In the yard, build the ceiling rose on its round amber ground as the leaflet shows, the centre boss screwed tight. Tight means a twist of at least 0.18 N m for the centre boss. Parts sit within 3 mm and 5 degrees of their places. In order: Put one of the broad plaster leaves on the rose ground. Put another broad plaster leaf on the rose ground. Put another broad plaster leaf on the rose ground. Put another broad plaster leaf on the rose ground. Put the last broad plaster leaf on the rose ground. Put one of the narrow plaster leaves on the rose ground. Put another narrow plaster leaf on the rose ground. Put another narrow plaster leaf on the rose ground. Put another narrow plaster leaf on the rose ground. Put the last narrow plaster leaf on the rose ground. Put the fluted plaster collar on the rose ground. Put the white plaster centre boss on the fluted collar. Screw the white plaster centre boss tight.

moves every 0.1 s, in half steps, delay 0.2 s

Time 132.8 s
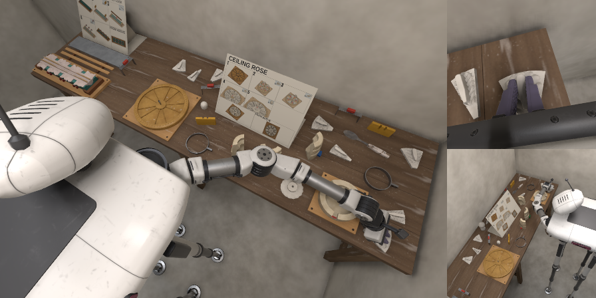C563 R639737274558575467450501413015e524686333

hold
R500462500499500502500
R499422504
R491392521500496500500
R478394544500492500500
R466408575500492500500
R454426599499492502500
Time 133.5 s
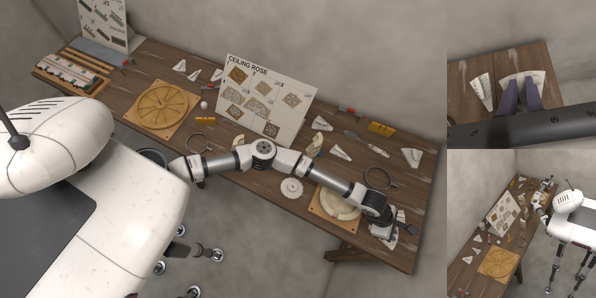C563 R637718279559575469453500412015e523677340

R447438611499490502500
R445442614499490502500
R437450614500490500500
R430456613500490500500
R423464610499488502500
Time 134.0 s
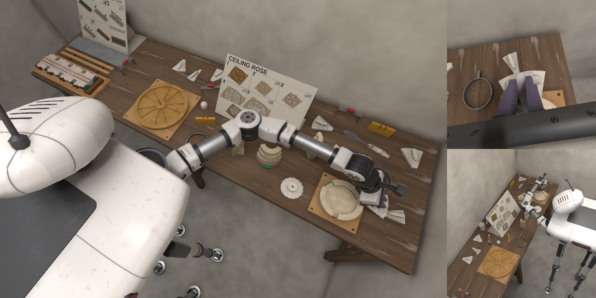C563 R621700309562574474462500408015e509669366

R417470608499488502500
R412478604499488502500
R408482603502488501500e403502571
R406484602502486501500e394504566
R403486599499486502500
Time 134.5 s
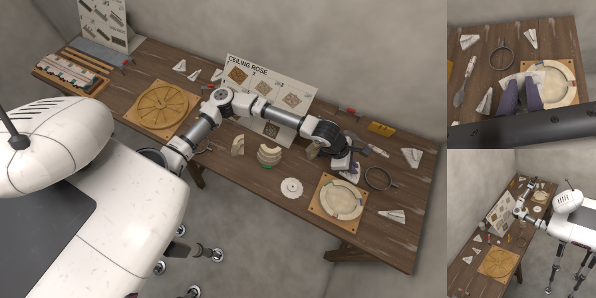C563 R601694333564574481471500404015e486666387

R401488598499486502500
R400492597499486502500
R398494595500486500500
R397496594500486500500
R395496593499486502500
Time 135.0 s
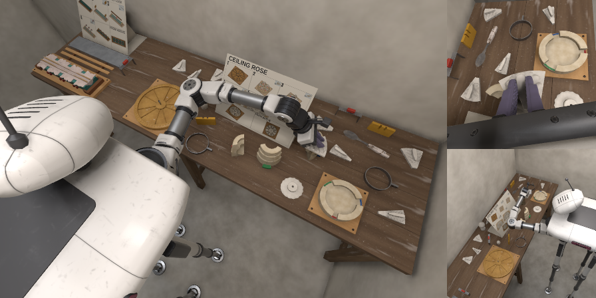C563 R576691358566574489483500401015e457667399

R395496593499486502500
R395498593500486500500
R395498593500486500500
R395500590499486502500
R393500589499486502500e388528474
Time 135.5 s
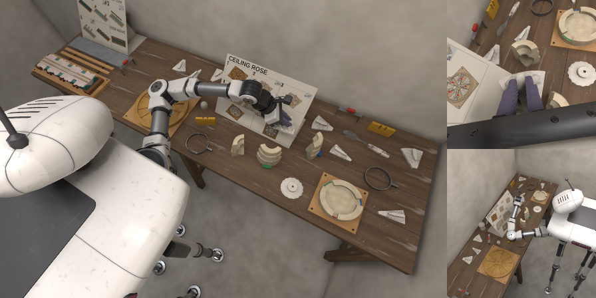C563 R549690381567574497496500400015e425671401

R393502589500486500500e395532468
R392502588500486500500
R392504588500484500500
R390504586500484500500
R390506584500486500500
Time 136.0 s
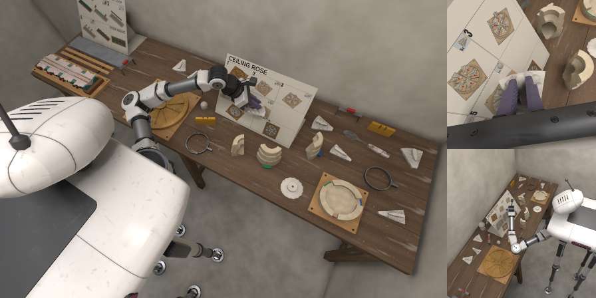C563 R518691406567574507510500401015e397678392

R390508584500486500500
R388510582499486502500
R388512580500488503500
R386514576502488501500
R385518574500488500500
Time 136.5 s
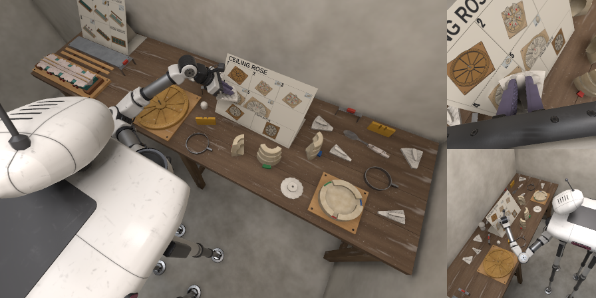C563 R492693425565575513521500402015e379684379

R383522570500486500500
R382526567500488500500
R380534558500488500500
R380542548500488500500
R379554536502490501500e476536453
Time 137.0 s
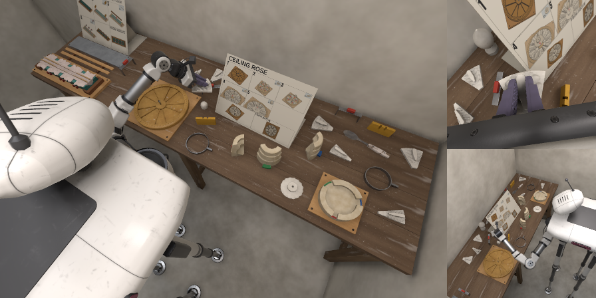C563 R461699442564574520531499405015e369690367

R382562529500490503500
R386572524499490502500
R396578522500492500500
R422576515500494500500
R453566508
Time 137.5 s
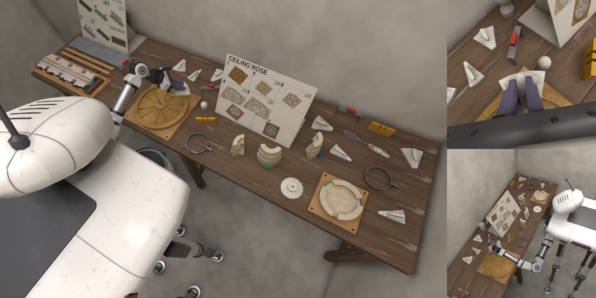C563 R429718450562574526539500408015e364700354

R481538505
R493514502
hold
hold
R500504500500498500500
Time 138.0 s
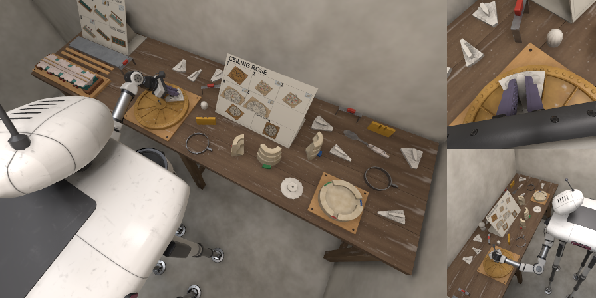C563 R425725451561575527540500408015e364704352

R500512500
R498514499503498500500
R498514499
R500512500
R500512500
R500512500
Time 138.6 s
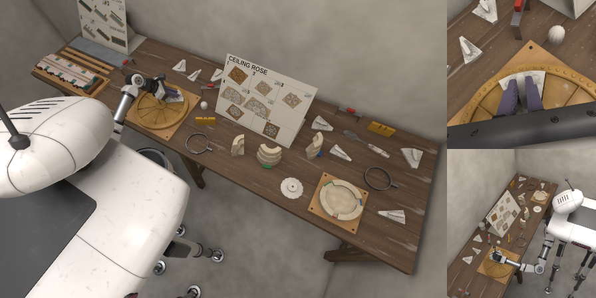C563 R424728451561574528542501409015e364706350

R501512498
hold
R500502500
hold
hold
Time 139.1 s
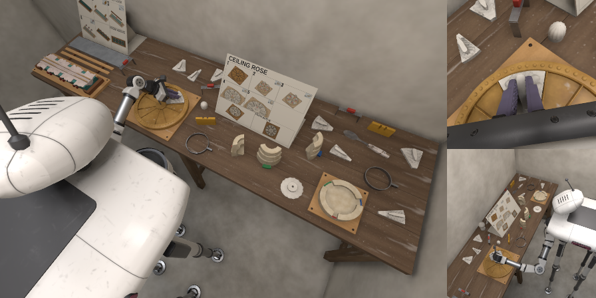C563 R425730451561574528542501409015e364707350

R500502500500500500517
hold
hold
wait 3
R500484500
R500454500
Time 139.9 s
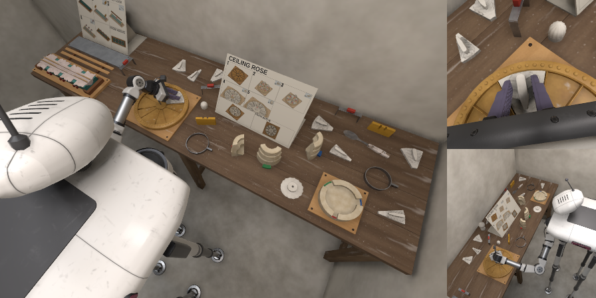C563 R425731451561574528542501409032e364707350

R511434509497496500500
R530430524497492500500
R553448542500490500506
R572476557500486500500
R582496568500482500500
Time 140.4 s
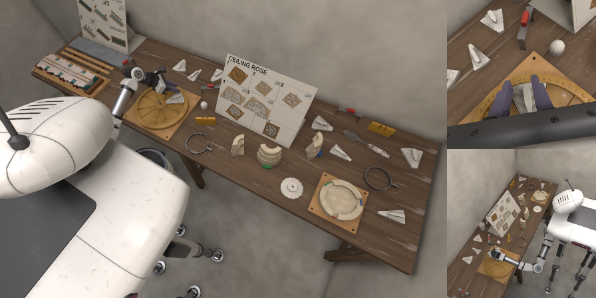C563 R432716457559575531547500412032e365698357

R586504569500482500500
R583504569502482501500
R584504567502480501500
R586504569503480500500
R586504569501480498500
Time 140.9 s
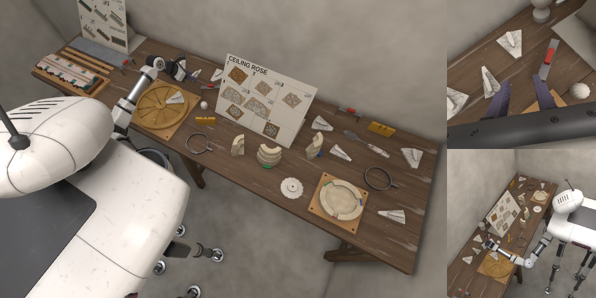C563 R451717473553575539559500419038e377693374

R583512569500482500500
R577526567502484501500
R565540557502488501500
R544548541502492501500
R523540523
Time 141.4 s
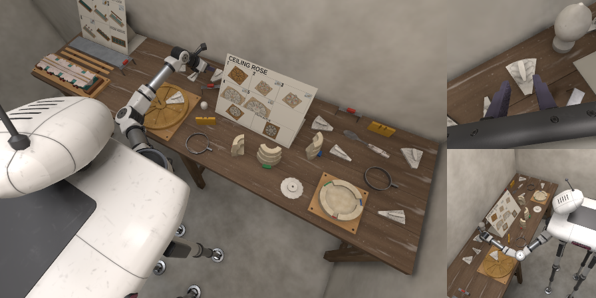C563 R472721490548575546570500428038e395690388

R508522509
hold
hold
hold
R510518510501498498500
R518534519
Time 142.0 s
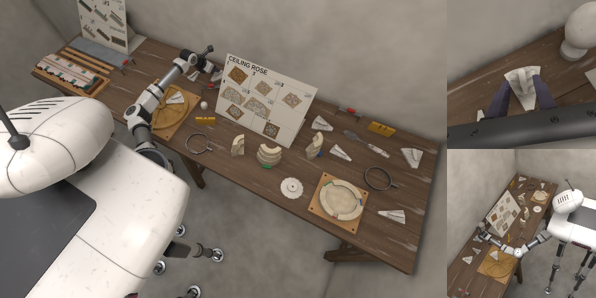C563 R475727492546575547571500429038e399691390

R522544520
R516538518500498500500
R510530510
R506522505
R503512502
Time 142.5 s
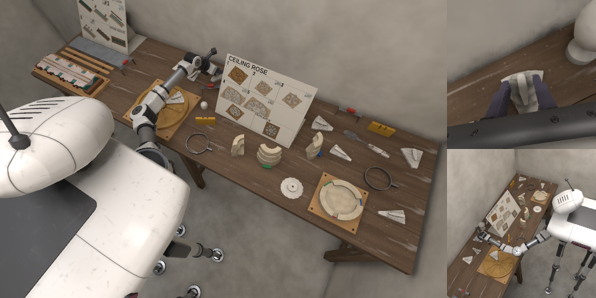C563 R479735497546575548572500430038e405695392

hold
hold
R498500499501500498462
hold
R499500502500500500500
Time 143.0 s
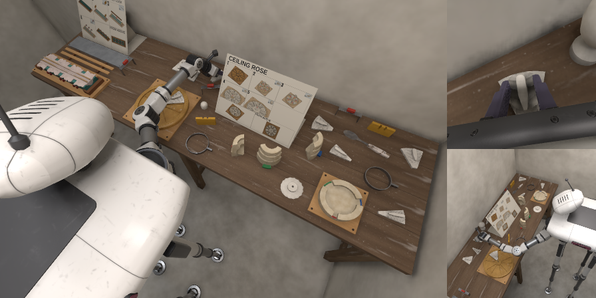C563 R480737497547574548572500431038e406695392

hold
R500500500
hold
hold
hold
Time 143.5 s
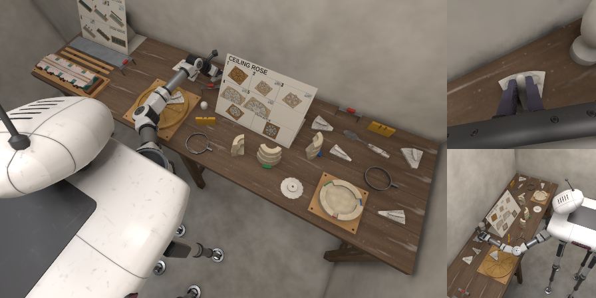C563 R479737497547574548572500431015e406695392

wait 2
R500470500
R498438499500498500500
R491408498500492500500e485464503
R478408493500484500500
R445432482500478500500
R414466470500474500500
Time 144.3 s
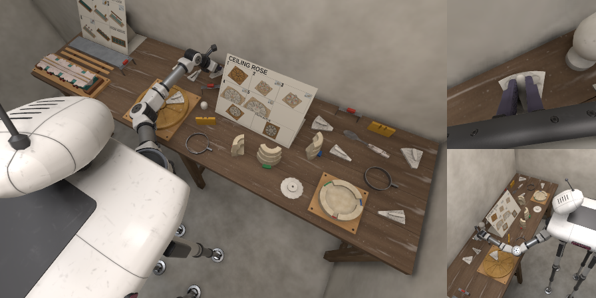C563 R478724497545574550575500433015e402689392

R395488462500470500500
R394498459500468500500
R394502459500466500500
R394502459498466499500
R392500460497464500500
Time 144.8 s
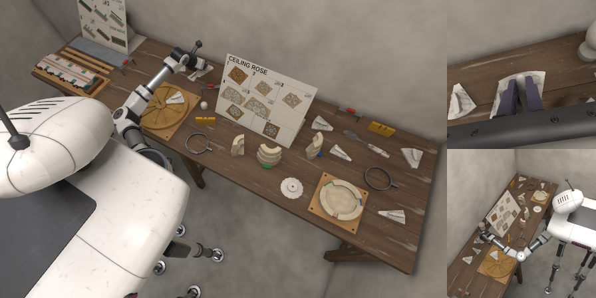C563 R455717488530574560589500455015e383689380

R392500460499464502500
R392502460500464500500
R392502460500466500500
R393502458500468500500
R393502458499470502500
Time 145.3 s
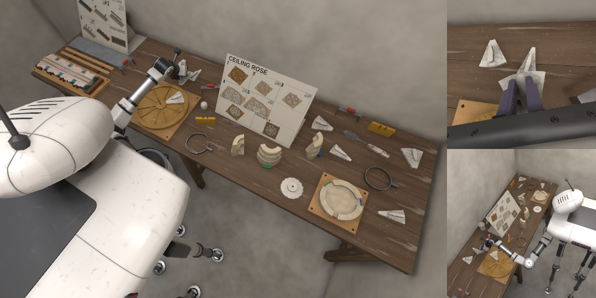C563 R425717476508574567599500488015e368692365

R397512459499472502500
R405526462500476500500
R432540474500484500500
R461546484500492500500
R487532494
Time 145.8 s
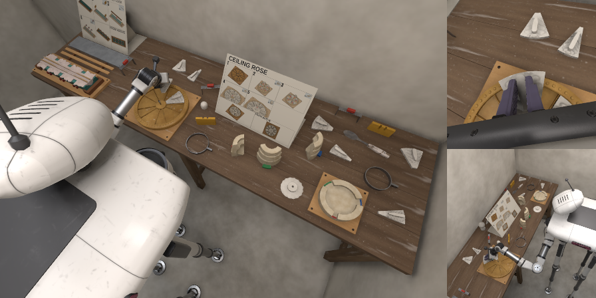C563 R401720467494574567600500509015e360696351

R497512498500498500500
hold
hold
R500506500
R500512500
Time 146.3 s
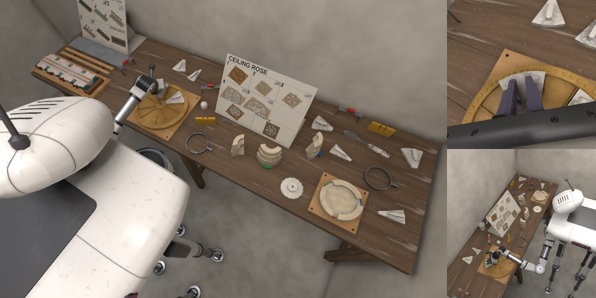C563 R399725466492574567599500512015e360698349

R500514500
R500512500498498499500
R500512500
R500512500
R500512500
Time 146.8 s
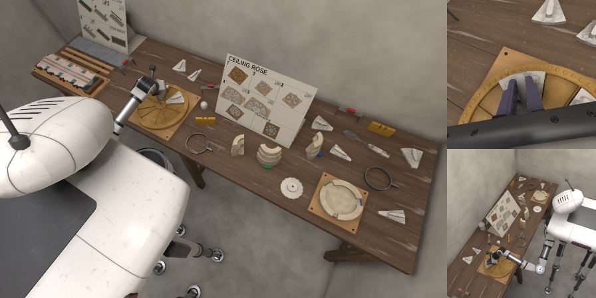C563 R398729466492575566599500512015e361700349

R500510500
hold
hold
R500502500499500502517
hold
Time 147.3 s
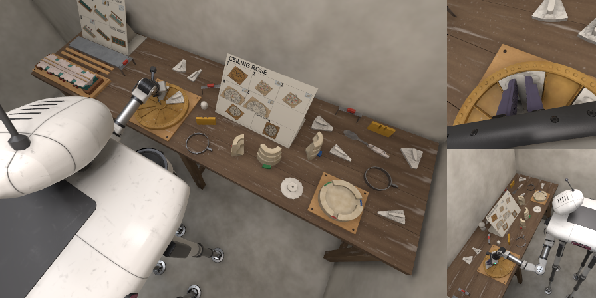C563 R398730466492574566599500512015e361701348

hold
hold
R500500500
hold
R500486500
R500458500
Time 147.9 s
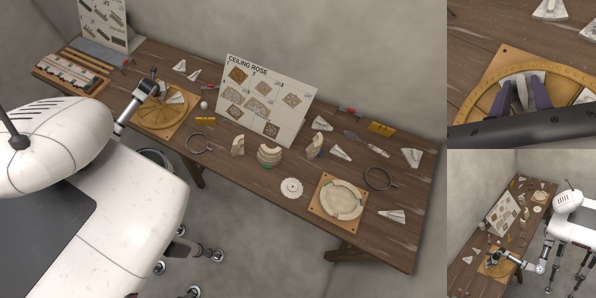C563 R398731466492575566599500512032e361701349

R505436509500504500500
R511428524500510500500
R521444547499514502506
R532472572497518500500
R543496588497522500500
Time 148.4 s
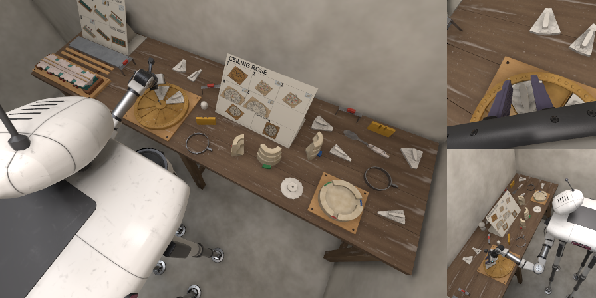C563 R401717471495575566600501507032e361693354

R543504593498524499500
R542504592500524500500
R542504592500524500500
R541512589500524500500
R538528584499520502500
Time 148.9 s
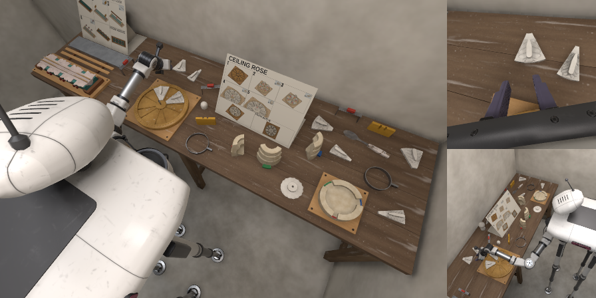C563 R411717494509576564599500486038e374687373

R528540571499516502500
R517546549
R507538526
R503520510
hold
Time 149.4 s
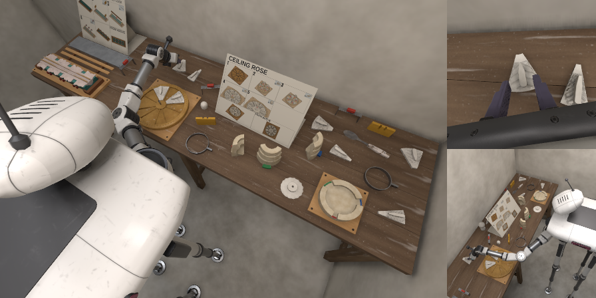C563 R418726509516577561597500475038e389687385

hold
R500518513501502498500
R503536525501504498500
R504546527501504498500
R505540522502504501500
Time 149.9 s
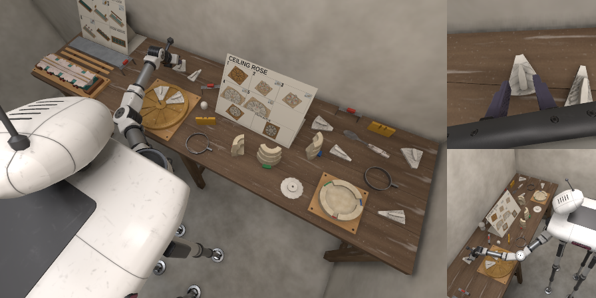C563 R419731513518577562596500473038e392689387

R502530514
R501522508
R500514503
hold
hold
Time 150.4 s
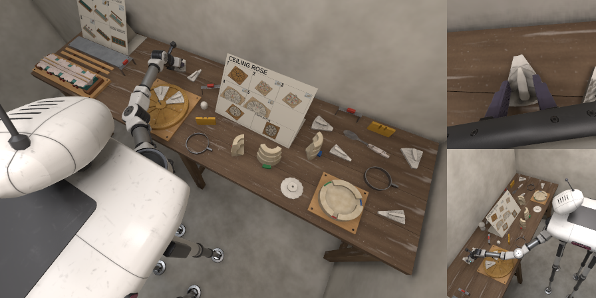C563 R419737515518577562596500472038e398691389

R500498500501500498462
hold
hold
hold
hold
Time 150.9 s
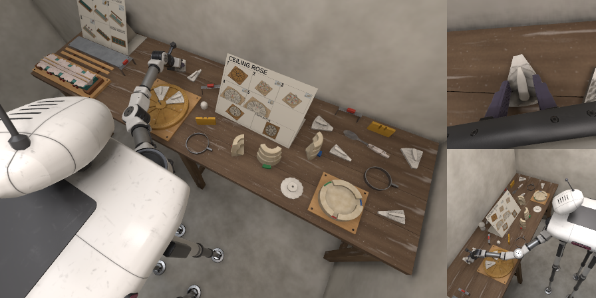C563 R419737515519576562596500472038e397691389

hold
hold
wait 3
R500468500
R498436499
R499406492499492502500
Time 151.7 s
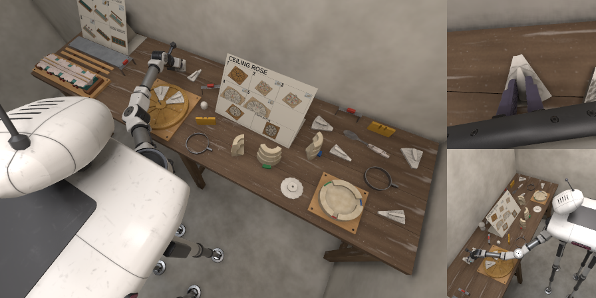C563 R419736515519576562596500472015e397690389

R499400479499484502500
R499410450500476500500
R495430422500472500500
R495446404500470500500
R495456397498468499500
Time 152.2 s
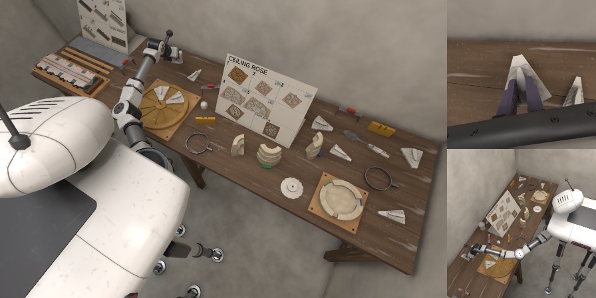C563 R419713506508576564599501487015e385681384

R496464392498466499500
R498472391498464499500
R497482388500464500500e461502459
R496490387499462502500
R495500384497462500500
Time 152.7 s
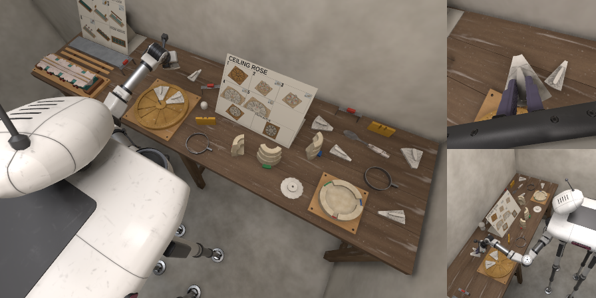C563 R418704481491576565599500514015e370679371

R495510384498462499500
R494520385498464499500
R496528387497464500500e480500474
R496536389497466500500e479464475
R496544392499468502500e476434476
